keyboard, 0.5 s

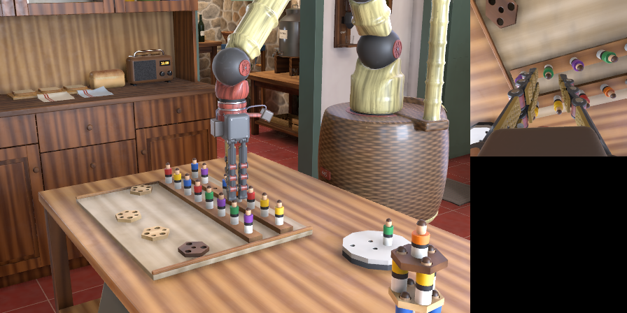R -10 425 1214, 0 100 0, -32 0 95, 34. Base. Camera 537, 0 28 96, 100 2 0

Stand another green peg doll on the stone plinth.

> f36 x34
